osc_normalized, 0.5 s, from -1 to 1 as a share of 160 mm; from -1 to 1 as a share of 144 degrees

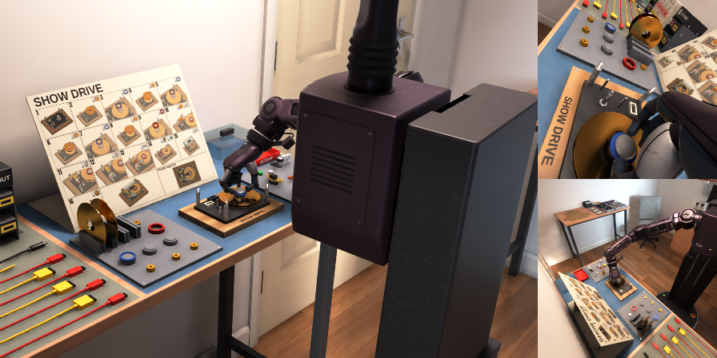R 515 -332 42, -7 5 -100, 50 86 1, 17, tips 13 18 91, 14 58 92, 5 37 57, -8 35 51, -18 34 46. Base. Camera -380 842 754, 52 -75 -41, -81 -59 6

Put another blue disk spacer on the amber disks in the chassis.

[0.002, 0.000, -0.025, 0.000, 0.000, 0.000, 0.66, 0.000, 0.000, 0.000, 0.000, 0.000, 0.000, 0.000, 0.000, 0.000, 0.000, 0.000, 0.000, 0.000, 0.000, 0.000, 0.000, 0.000, 0.000]
